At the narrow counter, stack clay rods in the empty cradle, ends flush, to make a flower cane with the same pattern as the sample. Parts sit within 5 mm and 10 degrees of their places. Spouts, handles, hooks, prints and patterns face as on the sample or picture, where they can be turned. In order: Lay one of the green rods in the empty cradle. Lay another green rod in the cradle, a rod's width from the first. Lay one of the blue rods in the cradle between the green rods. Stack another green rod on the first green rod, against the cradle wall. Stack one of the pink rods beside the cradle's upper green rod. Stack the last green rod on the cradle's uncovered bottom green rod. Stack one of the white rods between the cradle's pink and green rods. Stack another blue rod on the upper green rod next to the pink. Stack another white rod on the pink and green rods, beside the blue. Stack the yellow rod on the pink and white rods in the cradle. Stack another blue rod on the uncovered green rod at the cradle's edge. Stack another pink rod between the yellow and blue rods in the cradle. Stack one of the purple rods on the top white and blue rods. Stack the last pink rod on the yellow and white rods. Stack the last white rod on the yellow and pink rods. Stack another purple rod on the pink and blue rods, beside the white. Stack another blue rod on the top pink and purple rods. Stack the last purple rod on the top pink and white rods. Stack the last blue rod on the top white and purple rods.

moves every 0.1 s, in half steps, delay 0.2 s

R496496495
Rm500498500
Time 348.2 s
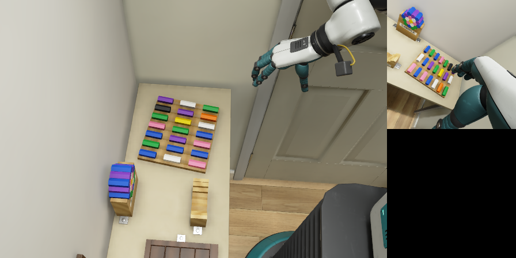C559 R558672389500600499401500517096t515488623i521606624m504606625r487607622l472604602e642649429

Ri498500500m500481499r500489501l500498501
Ri496500500m500456485r500458494l502476507
Ri495500500m502444462r502436467l506446496
Ri496500500m502457456r503447447l507438468
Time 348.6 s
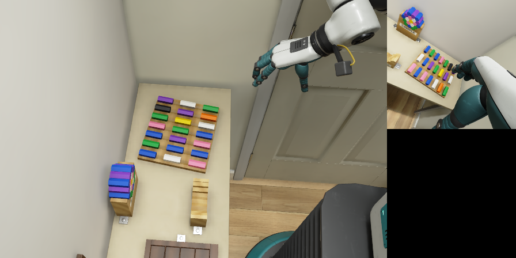C559 R558672389500600499401500517096t515488623i520606624m504595625r487601622l472603603e642649429

Rm502480467r502475452l504460454
hold
Rm500498493l501500485
Rm500500495r500500498l501500497
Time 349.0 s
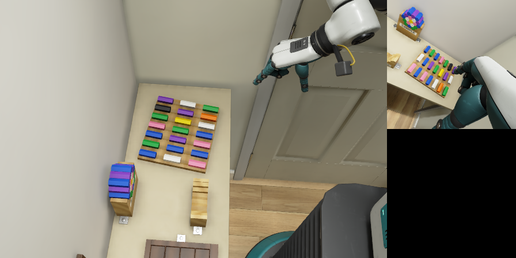C559 R558672389500600499401500517072t515488623i516605624m506544580r490540571l478538570e642649429

Rl501500498 B500500504
Rr500500499 B500501515
Rl500500498 B500501530
Rl500500498 B501502545
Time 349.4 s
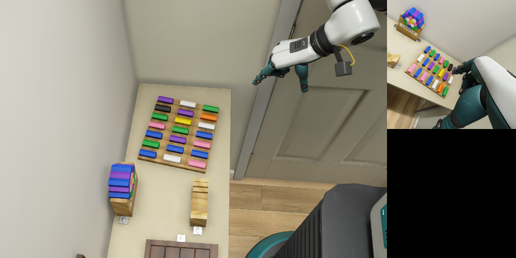C559 R557672388500600499401500515072t515488623i515605624m506543574r490540567l479539562e640649429

B501503557
B501503566
B501503572
B501503573
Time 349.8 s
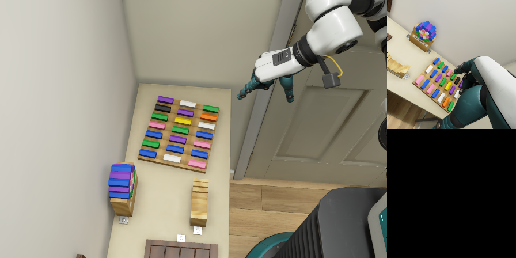C559 R546672377500600499400500502072t515488623i515605624m506543574r490540566l478539560e626649429

B501504573
B501503568
B501503561
B500502548
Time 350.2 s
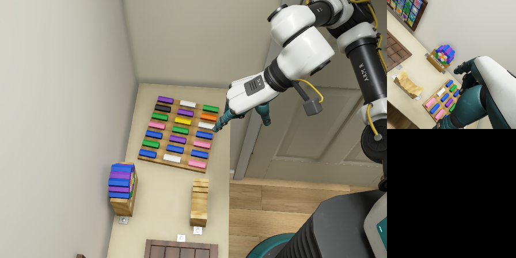C559 R529672354500600499402500478072t515488623i515605624m506543574r490540566l478539560e593649423

B500502535
B500501520
hold
hold
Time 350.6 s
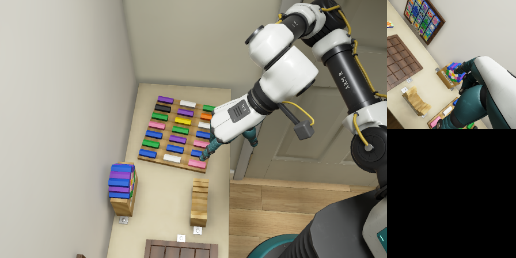C559 R524672342500600500405500468072t515488623i515605624m506543574r490540566l478539560e581649418

hold
hold
hold
hold
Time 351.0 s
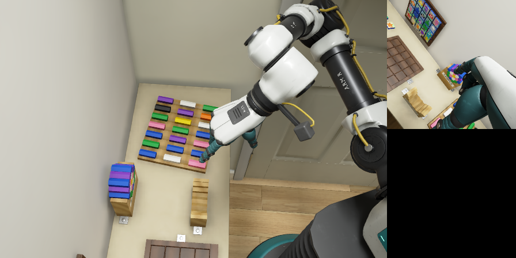C559 R524672342500600499405500468072t515488623i515605624m506543574r490540566l478539560e579649417

R499488494e497500500
R501476496e504482501
R502462494e512456501
R502452494e517436500
R500440493e526414499
R500438493e525410496
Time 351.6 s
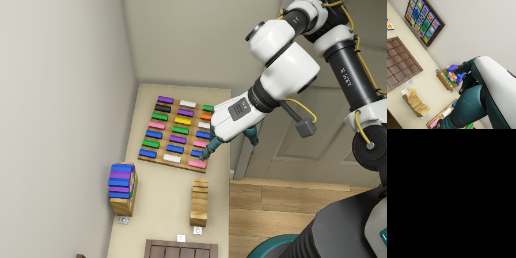C559 R525667342500600499405500467072t515488623i515605624m506543574r490540566l478539560e583639418

R498440493e518424496
R498448493e506446499
R496452495e500456503
R496452495e502454501
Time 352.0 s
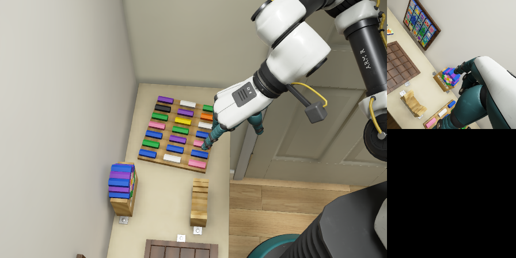C559 R525657342500600500405500468072t515488623i515605624m506543574r490540566l478539560e588624417

R498452493e502454501
R500452493e502454501
R499454494e498462503
R499456494e495466504
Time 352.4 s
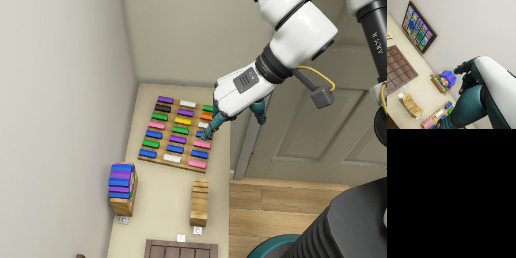C559 R524647342500600499405500468072t515488623i515605624m506543574r490540566l478539560e589611416

R496456495e495466504
R496454495e495464504
R499462494e490476507
R499472494e487490508
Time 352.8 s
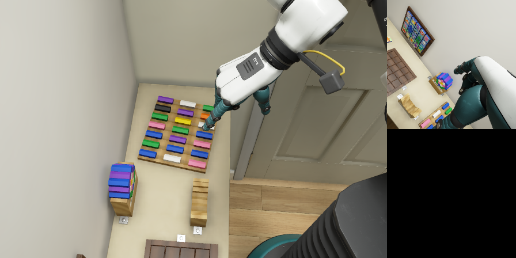C559 R524637342500600499405500468072t515488623i515605624m506543574r490540566l478539560e590598416

hold
hold
hold
hold
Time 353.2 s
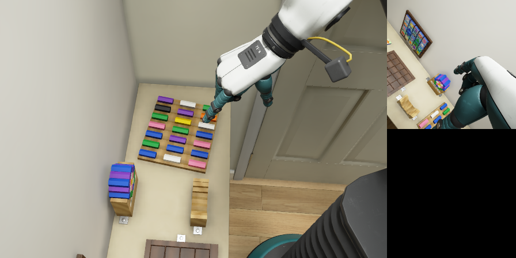C559 R524633342500600499405500468072t515488623i515605624m506543574r490540566l478539560e589595416

hold
hold
hold
R499496492498500499500
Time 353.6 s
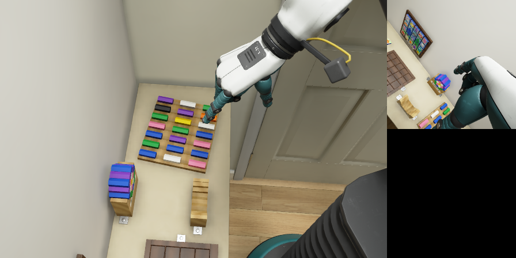C559 R524633342500600500405500468072t515488623i515605624m506543574r490540566l478539560e589595416

R500496487494502498500
R502498481491504496500
R502498477485506494500
R504498471482506491500
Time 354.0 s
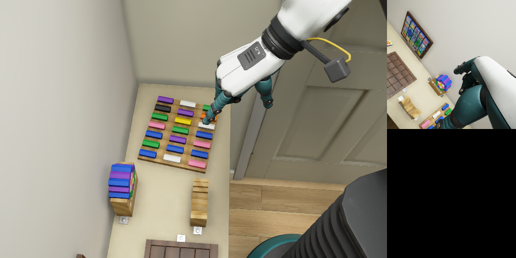C559 R524634341501600497405500468072t515488623i515605624m506543574r490540566l478539560e589595416

R504498465477508490500
R504500461474510488500
R506498455469512484500
R506496452466514479500
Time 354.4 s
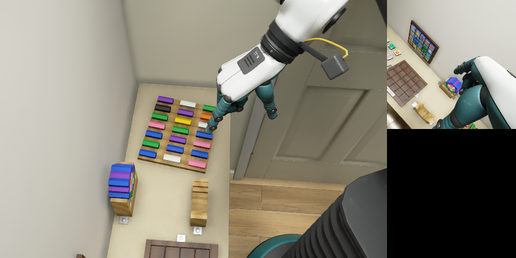C559 R526634335507598483404502473072t515488623i515605624m506543574r490540566l478539560e587597417

R507492450462516477500
R508490446459518474500
R508486446456520472500
R506482445452522467500
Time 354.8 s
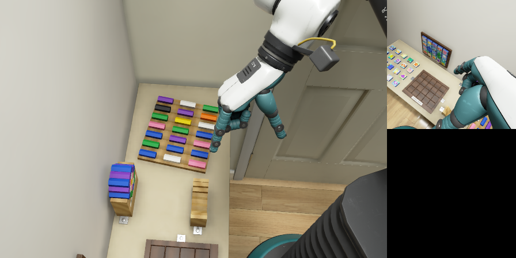C559 R528633326517589458402511482072t515488623i515605624m506543574r490540566l478539560e585600417

R505478446450524460500
R502474447448526456500
R498470449447528450500
R495468454447530448500
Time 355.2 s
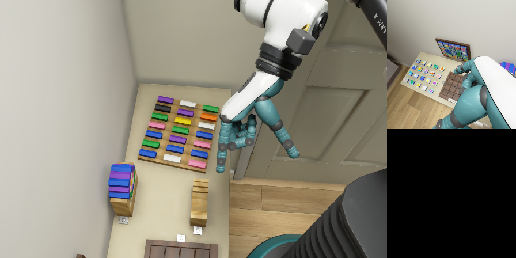C559 R530628313528559425406534492072t515488623i515605624m506543574r490540566l478539560e580608417

R488464459444532441500
R484462465442532437500
R476462472442532431500
R468464479442532427500
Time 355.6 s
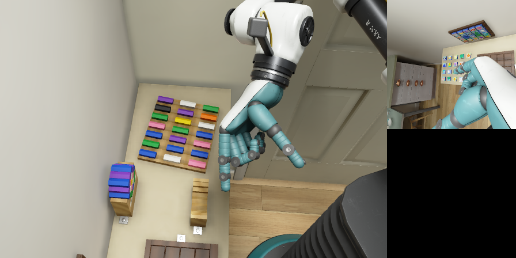C559 R528621306526521406421561492072t515488623i515605624m506543574r490540566l478539560e578613417

R462468487443532422500
R455472496441532416500
R449480504439530412500
R442490511438530409500
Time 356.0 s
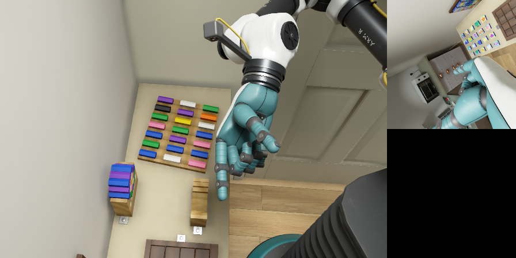C559 R520612303497468405464589471072t515488623i515605624m506543574r490540566l478539560e575625417

R437502518441528406500
R436514522439526404500
R436526529437526400500
R438540533437526400500
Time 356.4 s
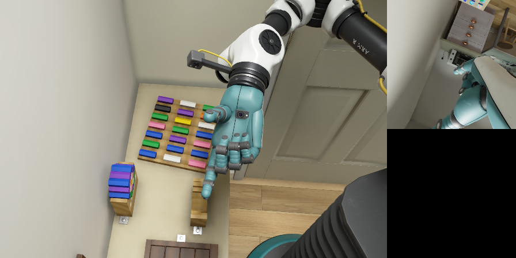C559 R507611308456449426507581441072t515488623i515605624m506543574r490540566l478539560e575632417

R438550536437526400500
R442564537436524399500
R451574536434524401500
R458584536435524404500
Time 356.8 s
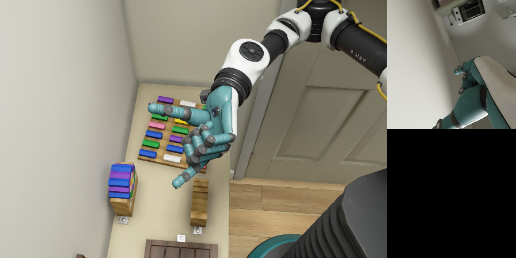C559 R493621317414470458534529411072t515488623i515605624m506543574r490540566l478539560e576643416

R466592535433526402500
R473600532434526405500e526548489
R483602530432528407500e526544492
R490612530433530410500
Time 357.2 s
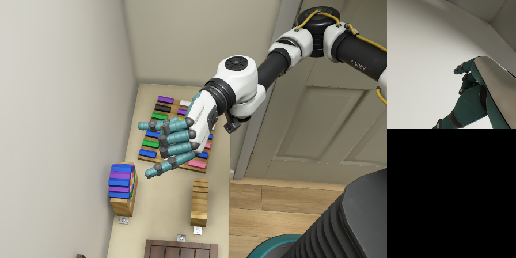C559 R485642326405520477515465408072t515488623i515605624m506543574r490540566l478539560e581653414

R498606526434532411500
R506610525436534412500
R516612522436536415500
R523614522441542418500
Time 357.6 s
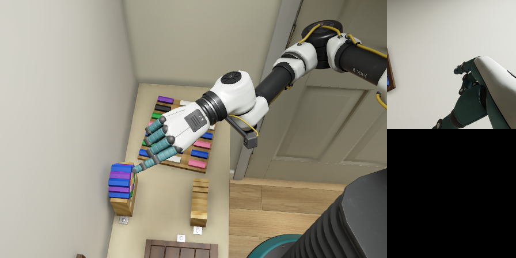C559 R484666333427564474464433435072t515488623i515605624m506543574r490540566l478539560e586662412

R530614523447546420500
R536610525458546423500
R541602526469544432500
R541584526484540445500
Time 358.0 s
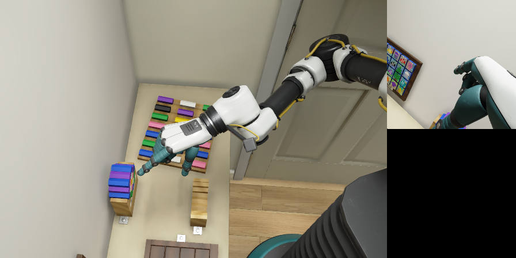C559 R491690338461583460416450480072t515488623i515605624m506543574r490540566l478539560e594670409

R538566526497534458500
R534550528508526466500
R530536527513520472500
R525524526518514479500
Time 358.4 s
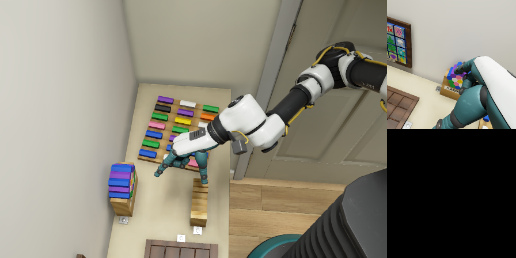C559 R500707344482589459402484509072t515488623i515605624m506543574r490540566l478539560e599675407

R522518527522510484500
R518512526522508487500
R516504525522506491500
R513500522520504493500
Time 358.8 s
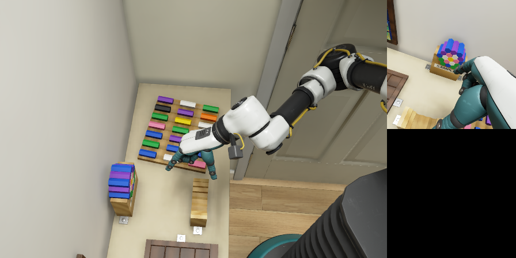C559 R506713350491596472402496517072t515488623i515605624m506543574r490540566l478539560e600676406

R513498522520504493500
R511498518518502493500
R509496514515502494500
R506496512512502497500
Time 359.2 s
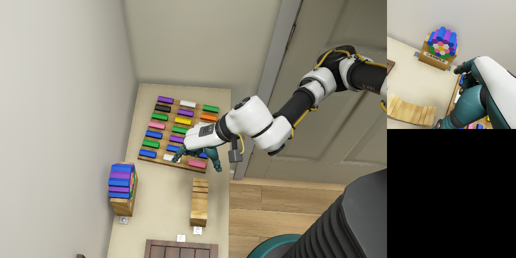C559 R509714356496599485402499520072t515488623i515605624m506543574r490540566l478539560e600677406

R506496509510502497500
R505498506507500498500
R503498502504500498500
R501498498503500500500
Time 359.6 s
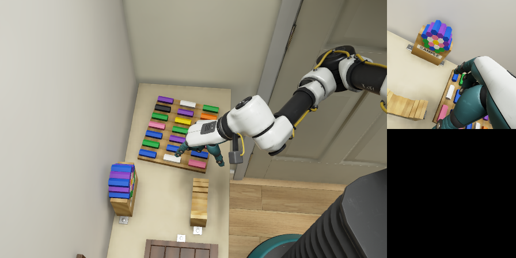C559 R511713360498600493402500521072t515488623i515605624m506543574r490540566l478539560e600677406

hold
hold
hold
R498498496
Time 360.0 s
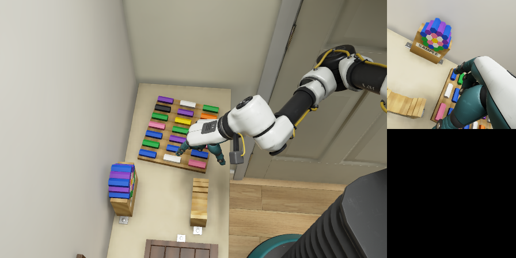C559 R511713360499600495402500521072t515488623i515605624m506543574r490540566l478539560e600676406

hold
R496496492
hold
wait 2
R493508510t500505502i500490502
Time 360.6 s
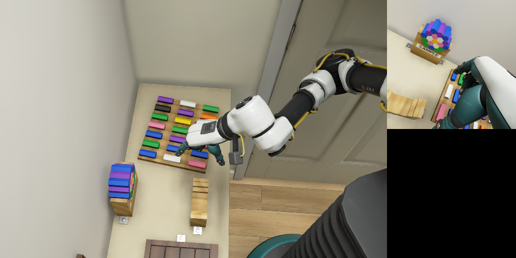C559 R511713360499600494402500521072t515488623i515605624m506543574r490540566l478539560e600679404

R486518525t500512501i500483501
R478532543t500511501i500484501
R471542556t500512500i500489500
R464550565t500508500i500499500
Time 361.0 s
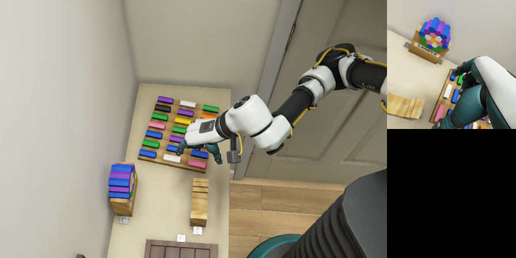C559 R509716363499600495402500521057t515496625i515592626m506543574r490540566l478539560e598669411

R463554572t500511501i500488500m500500499r500500499l501500499
R466554579t500505500i500499500m500500501r501500500
R472554584t500511500i500489500m500500499r500500499
R478550589t500500499i500504500m500500501r500500501
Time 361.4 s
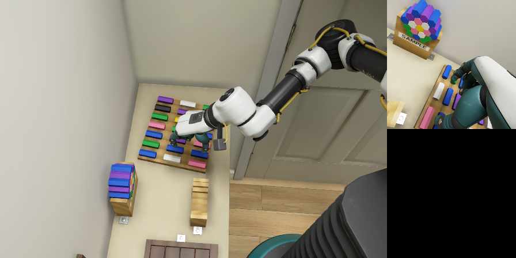C559 R503725376499600495402500521044t515506625i515586626m506543574r490540566l478539560e597663414

R486546589501500498500
R491542586
R495538574t500498500
R498530553
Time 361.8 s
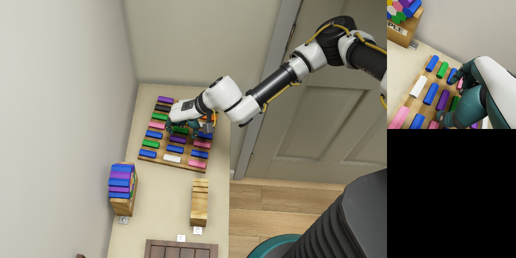C559 R498737396500600495402501521039t515510624i515584626m506543574r490540566l479539559e596662415

R499524534
R499512514502500501500
hold
hold
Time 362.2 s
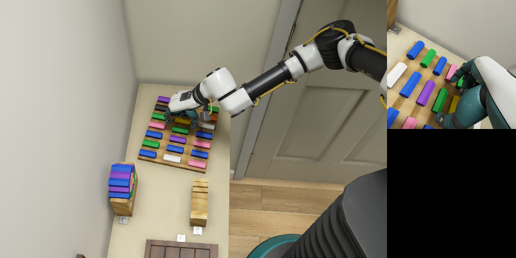C559 R497743406500600495402501521041t515508624i515585626m506543575r490540566l479539559e596664413

hold
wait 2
R501494498
R503494500
hold
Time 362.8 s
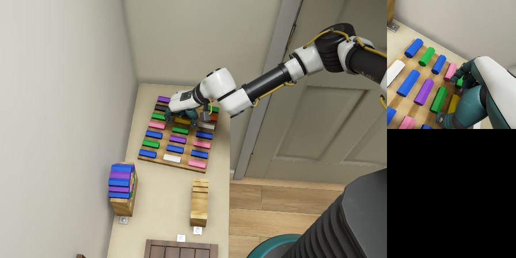C559 R497744407499600495402500521041t515508624i515585626m506543575r490540566l479539559e597666413

hold
hold
R498512499
R498528499
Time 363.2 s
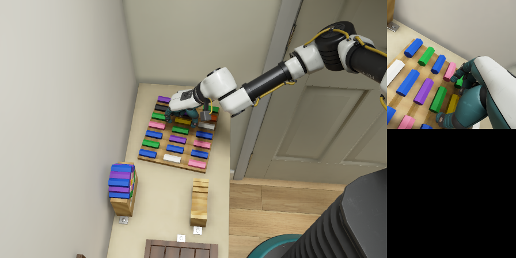C559 R498743407499600495402500521041t515508624i515585626m506543575r490540566l479539559e597665413

R498538499
R501536498t500506500i500495500
R501530498
R501522498
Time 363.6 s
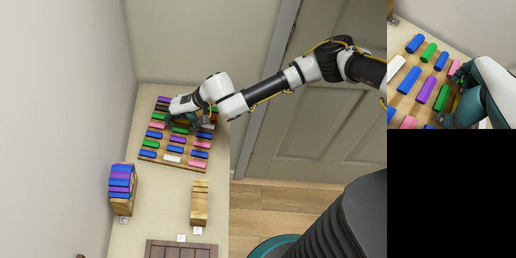C559 R497749407500600495402501521041t515509624i515585626m506543575r490540566l479539559e597672409

R500510497t500504500i500495500
Ri500495500
R500498497t500499500i500499500
R501496498t500504500i500495500m500500498r500501498l500500499
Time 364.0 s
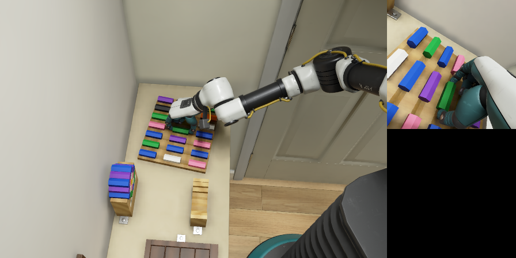C559 R497754407499600495402501521032t515514624i515579626m506543575r490540566l479539559e598677405

R501486498t500507499i500494499m500500497r500500497l500500497
R501470496t500508499i500493499
R502448487t501509499i501492499m500500497r500500497
R507436470m500500497r500500497l501501498
R514442438500496500500m500500497l501501498
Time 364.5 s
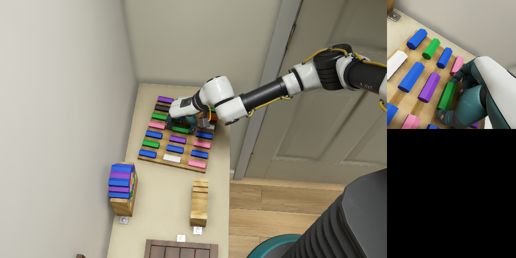C559 R497751407499600495402500521032t515514624i515578625m506544572r490540564l479539557e598675407

R521458406500494500500m501500497r500500497l501501498
R526474389500494500500m501500497r500500497l500500498
R525478384500492500500
R524480385500492500500m500500497r500501498l500501498
